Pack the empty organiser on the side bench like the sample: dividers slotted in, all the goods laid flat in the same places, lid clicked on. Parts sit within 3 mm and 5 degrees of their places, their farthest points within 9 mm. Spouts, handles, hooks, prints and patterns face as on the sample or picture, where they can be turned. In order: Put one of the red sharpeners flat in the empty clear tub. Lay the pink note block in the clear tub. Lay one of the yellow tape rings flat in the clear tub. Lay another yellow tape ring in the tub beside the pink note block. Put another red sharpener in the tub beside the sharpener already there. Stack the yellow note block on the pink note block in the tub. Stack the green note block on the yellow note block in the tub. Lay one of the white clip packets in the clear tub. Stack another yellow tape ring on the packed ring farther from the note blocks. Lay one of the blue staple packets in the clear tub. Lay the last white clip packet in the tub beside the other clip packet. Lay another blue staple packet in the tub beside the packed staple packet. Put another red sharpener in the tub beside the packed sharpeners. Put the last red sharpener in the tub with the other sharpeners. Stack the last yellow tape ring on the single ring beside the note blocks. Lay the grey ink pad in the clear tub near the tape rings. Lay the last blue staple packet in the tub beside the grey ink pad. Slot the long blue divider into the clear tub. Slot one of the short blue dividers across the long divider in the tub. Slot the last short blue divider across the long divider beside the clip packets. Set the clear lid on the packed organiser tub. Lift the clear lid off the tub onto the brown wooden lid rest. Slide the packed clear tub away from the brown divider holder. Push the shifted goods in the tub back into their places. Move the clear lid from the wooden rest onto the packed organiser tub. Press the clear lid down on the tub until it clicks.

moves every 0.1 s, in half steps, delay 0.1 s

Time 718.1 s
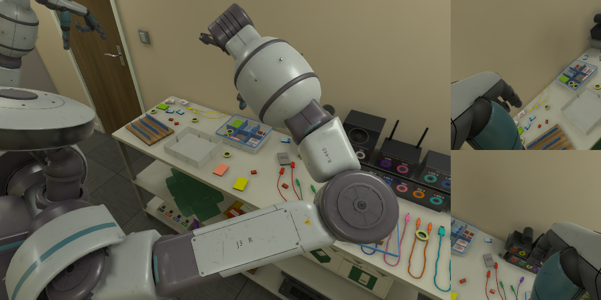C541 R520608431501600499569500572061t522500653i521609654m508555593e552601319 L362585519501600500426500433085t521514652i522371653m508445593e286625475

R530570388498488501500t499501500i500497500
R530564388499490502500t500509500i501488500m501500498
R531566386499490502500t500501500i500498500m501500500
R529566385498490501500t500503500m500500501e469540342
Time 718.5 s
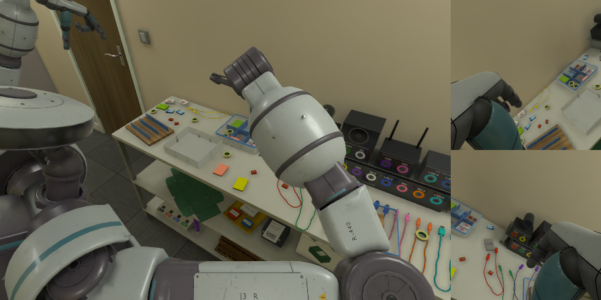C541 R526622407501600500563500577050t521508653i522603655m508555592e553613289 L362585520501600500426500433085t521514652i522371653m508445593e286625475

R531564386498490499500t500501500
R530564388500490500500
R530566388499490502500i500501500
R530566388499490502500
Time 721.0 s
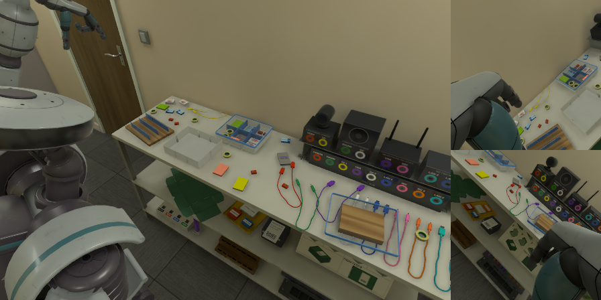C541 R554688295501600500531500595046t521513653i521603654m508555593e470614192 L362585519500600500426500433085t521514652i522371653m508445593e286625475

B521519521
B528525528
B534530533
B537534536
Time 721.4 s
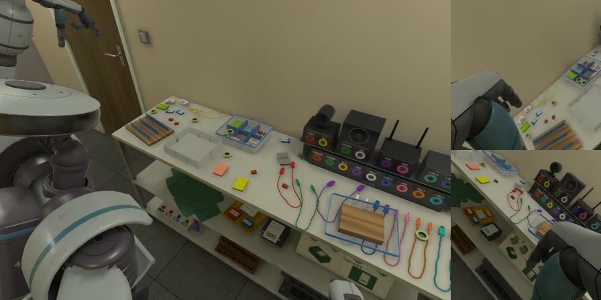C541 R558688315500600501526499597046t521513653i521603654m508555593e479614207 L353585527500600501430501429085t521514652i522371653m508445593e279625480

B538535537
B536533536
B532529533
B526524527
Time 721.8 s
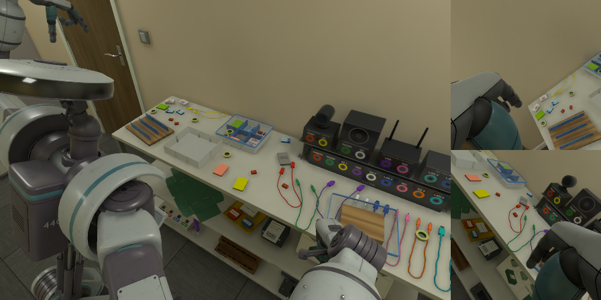C541 R560688356500600500515500599046t521513653i521603654m508555593e494614240 L334586545501600500438500422085t521514652i522371653m508445593e266625489

B519517519
B511509511
hold
hold
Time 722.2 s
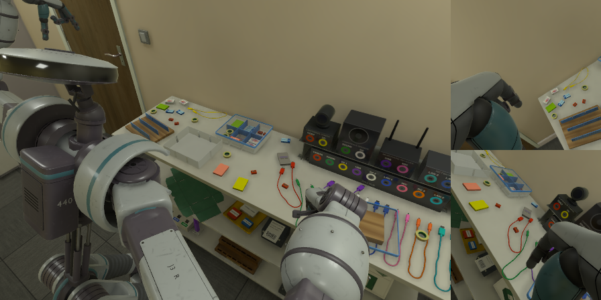C541 R560688379501600499509500600046t521513653i521603654m508555593e501614258 L322586554501600500443500418085t521514652i522371653m508445593e258625493

hold
hold
hold
hold
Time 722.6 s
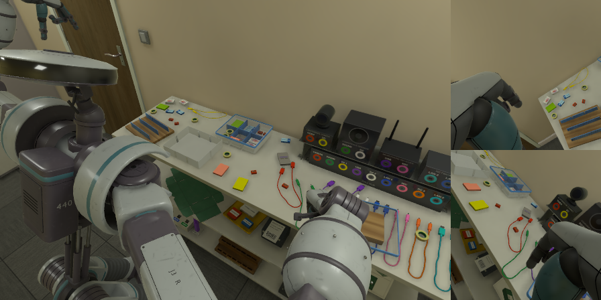C541 R560688377500600500509500600046t521513653i521603654m508555593e501614258 L322585552500600500443501418085t521514652i522371653m508445593e258625493

hold
hold
hold
hold
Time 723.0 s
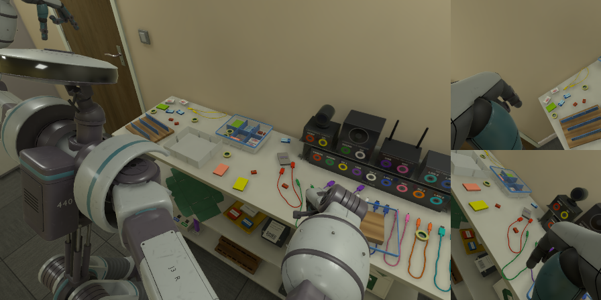C541 R560688378501600500509500600046t521513653i521603654m508555593e501614258 L322585553501600500443500418085t521514652i522371653m508445593e258625493

hold
hold
hold
hold
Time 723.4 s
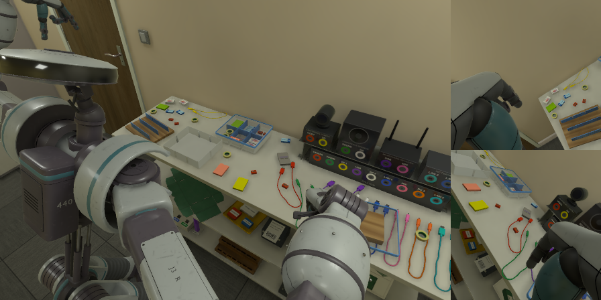C541 R560688378501600500509500600046t521513653i521603654m508555593e501614258 L322585553500600500443500418085t521514652i522371653m508445593e258625493

hold
hold
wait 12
L507512504500496500500t500499500i499505501
L516526509500490500500t500496501i500511502
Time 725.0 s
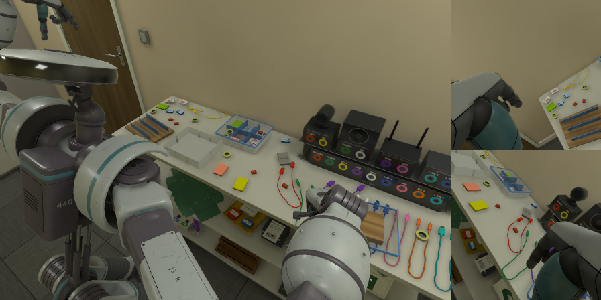C541 R560688378501600500509500600046t521513653i521603654m508555593e501614258 L322585553500600500443500418085t521514652i522371653m508445593e258625493

L528550517500480500500t500493501i500514502
L543570524500470500500t500491501i500513501
L555590532500462500500t500490500i500512500
L562602536500456500500t500489500i500511500
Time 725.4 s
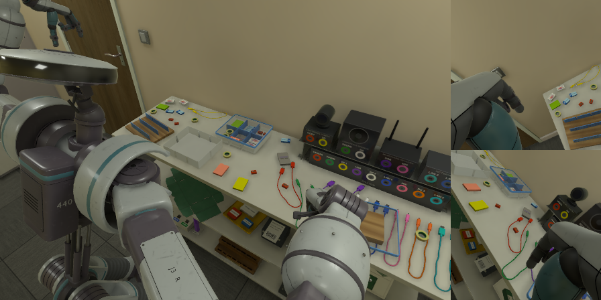C541 R560688378501600500509500600046t521513653i521603654m508555593e501614258 L328595556500600500455500411071t522507653i522385655m508445593e257629492

L566608537500454500500t500489500i500511500
L566608537502456499500t500489500i500511500
L567608535502456499500t500489500i500511500
L567608535502454499500t499489500i500511500
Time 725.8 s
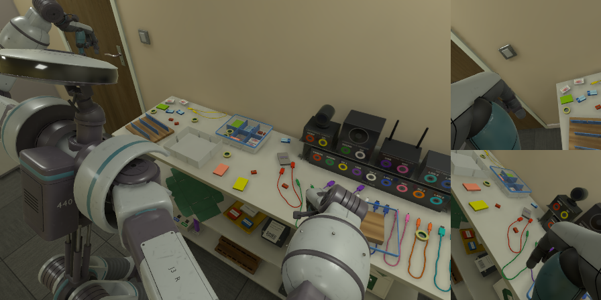C541 R560688378501600500509500600046t521513653i521603654m508555593e501614258 L342618564500600500486500401051t522494653i522399655m508445593e257631492

L566608537502454501500t500489500i501511500
L565608539500454500500t500489500i500505500
L568608538501454498500t500490500i500505500
L568608538502454499500t500490500i500503500e557430559
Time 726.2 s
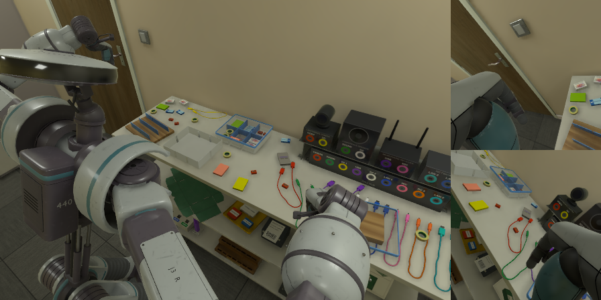C541 R560688378501600500509500600046t521513653i521603654m508555593e501614258 L356641572500600500521500402031t521480653i522411655m508446593e261622498

L566608537502454501500t500499500i500504500e575430569
L566610537500456500500t501492499i502513498m501500498e594436577
L567608540500456500500t500499500i500501500m500500501
L565610539500454500500t500501500i500499500m500500501
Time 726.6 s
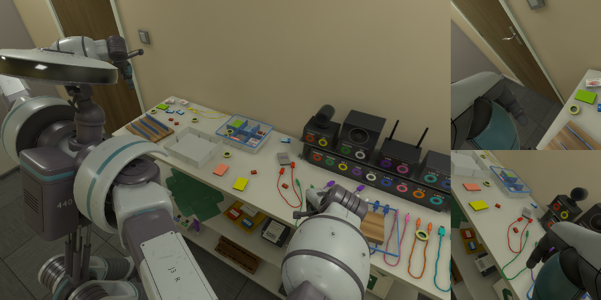C541 R560687378501600500509500600046t521513653i521603654m508555593e501614258 L370664580500600500552500415022t521473653i523416655m508446592e277607512

L564608536502454501500t500500501i499494501
L566606537502454501500t500499500
L566606537500454500500e634514566
L564604536500456500500e629534558
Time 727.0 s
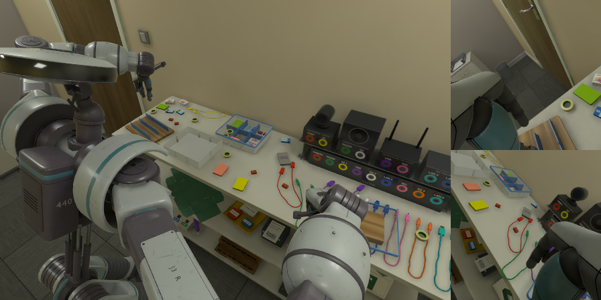C541 R560688378501600500509500600046t521513653i521603654m508555593e501613258 L384688588500600500578500437020t522471653i523415655m508446593e304600528

L562600536502460501500
L560594535502466501500
L557578532502476499500
L550570528501484498500
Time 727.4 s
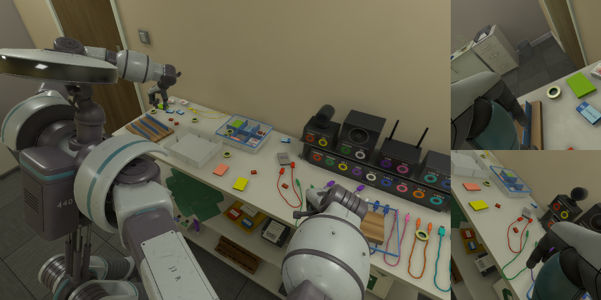C541 R560688378501600500509500600046t521513653i521603654m508555593e501614258 L398710596500600500593500464019t522470653i523415655m508446593e332608539

L536548519500492500500
L523528513
L510512507502500499500
hold
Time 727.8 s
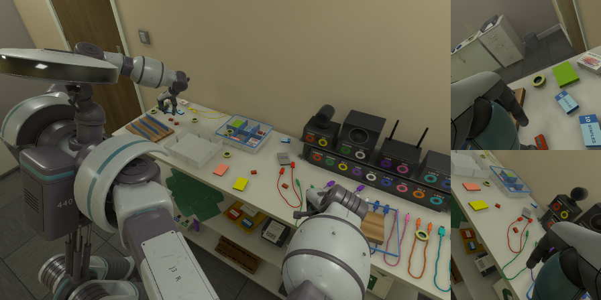C541 R560688378501600500509500600046t521513653i521603654m508555593e501614258 L406721601499600500596501471019t522470653i523415655m508446593e346615541

hold
hold
L500512500
L502524501
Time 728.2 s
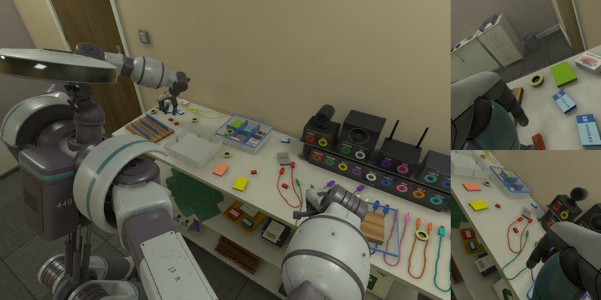C541 R560688378501600500509500600046t521513653i521603654m508555593e501614258 L407722601500600501596500471019t522470653i523415655m508446593e346615542

L502532501499502502500
L502532501
L500530500
L498520499e499518502
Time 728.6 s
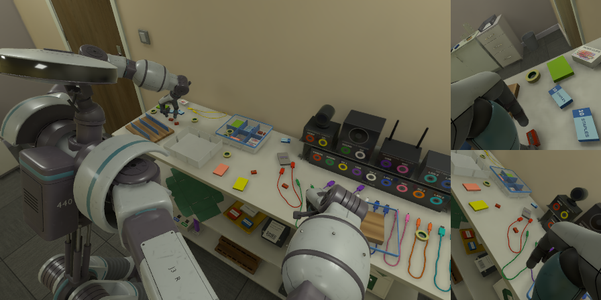C541 R560688378501600500509500600046t521513653i521603654m508555593e501614258 L407728601499600500595501470019t522470653i523415655m508446593e348618542

L498512499
L498508499
hold
hold
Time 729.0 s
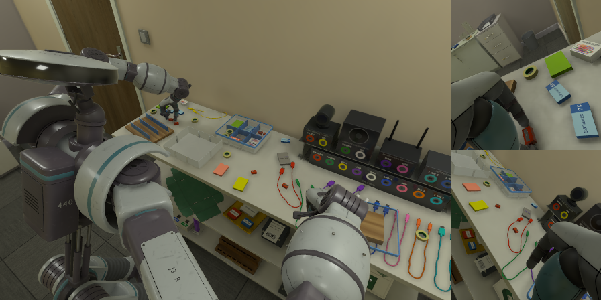C541 R560688378501600500509500600046t521513653i521603654m508555593e501614258 L407731601499600501595501470019t522470653i523415655m508446593e348620542

L500502500
L500504500
hold
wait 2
Li500499500
